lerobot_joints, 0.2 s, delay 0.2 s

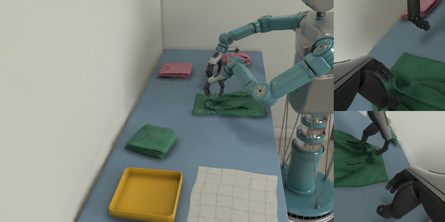R joints 73 51 -80 90 83 -46 -14, 546 -213 94, 0 0 -100, 65 76 0, 43, tips 15 18 125, 21 76 125, 4 76 125. L joints 54 5 -63 86 14 -83 56, 533 -22 69, -1 0 -100, -99 11 1, 45, tips 15 -17 124, 21 -77 125, 4 -77 125. Torso joints 316. Base. Camera 452 1650 966, 18 -84 -52, -98 -18 -4
{"right_j1.pos": 73.2, "right_j2.pos": 50.6, "right_j3.pos": -79.7, "right_j4.pos": 90.5, "right_j5.pos": 83.5, "right_j6.pos": -45.5, "right_j7.pos": -13.6, "right_grip.pos": 45, "right_thumb_x.pos": 15.2, "right_thumb_y.pos": 17.5, "right_thumb_z.pos": 124.5, "right_index_x.pos": 21.1, "right_index_y.pos": 76.0, "right_index_z.pos": 125.4, "right_middle_x.pos": 4.1, "right_middle_y.pos": 75.9, "right_middle_z.pos": 125.1, "left_j1.pos": 54.0, "left_j2.pos": 5.4, "left_j3.pos": -62.6, "left_j4.pos": 86.0, "left_j5.pos": 13.6, "left_j6.pos": -83.2, "left_j7.pos": 56.0, "left_grip.pos": 47, "left_thumb_x.pos": 15.0, "left_thumb_y.pos": -17.2, "left_thumb_z.pos": 124.3, "left_index_x.pos": 20.9, "left_index_y.pos": -76.9, "left_index_z.pos": 125.5, "left_middle_x.pos": 4.1, "left_middle_y.pos": -77.1, "left_middle_z.pos": 125.4, "t1.pos": 316.3, "forward.pos": 0.0, "left.pos": 0.0, "turn_left.pos": 0.0}

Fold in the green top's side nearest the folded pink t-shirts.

{"right_j1.pos": 72.7, "right_j2.pos": 51.6, "right_j3.pos": -79.1, "right_j4.pos": 89.8, "right_j5.pos": 85.9, "right_j6.pos": -45.8, "right_j7.pos": -17.4, "right_grip.pos": 46, "right_thumb_x.pos": 15.1, "right_thumb_y.pos": 17.7, "right_thumb_z.pos": 124.5, "right_index_x.pos": 20.7, "right_index_y.pos": 76.7, "right_index_z.pos": 125.5, "right_middle_x.pos": 4.1, "right_middle_y.pos": 76.0, "right_middle_z.pos": 125.1, "left_j1.pos": 53.7, "left_j2.pos": 2.6, "left_j3.pos": -63.1, "left_j4.pos": 83.3, "left_j5.pos": 11.3, "left_j6.pos": -83.2, "left_j7.pos": 58.3, "left_grip.pos": 46, "left_thumb_x.pos": 15.1, "left_thumb_y.pos": -17.0, "left_thumb_z.pos": 124.3, "left_index_x.pos": 20.9, "left_index_y.pos": -76.9, "left_index_z.pos": 125.4, "left_middle_x.pos": 4.2, "left_middle_y.pos": -77.3, "left_middle_z.pos": 125.4, "t1.pos": 316.3, "forward.pos": 0.0, "left.pos": 0.0, "turn_left.pos": 0.0}
